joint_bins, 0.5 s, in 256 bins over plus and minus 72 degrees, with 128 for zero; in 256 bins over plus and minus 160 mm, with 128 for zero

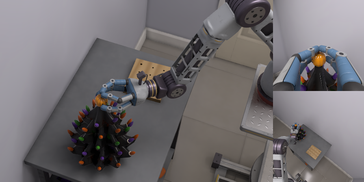R joints -38 34 120 -2 -69 91, 855 451 337, 77 64 9, 64 -77 0, 0, tips 18 -4 144, 18 8 145, -18 27 150, -18 -26 149. Torso joints 385. Camera 486 1271 1545, 18 -58 -79, -93 -35 4

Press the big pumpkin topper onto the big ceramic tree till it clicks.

128 129 128 128 127 128 0 128 128 128 128 128 128 128 128 128 128 128 128 128
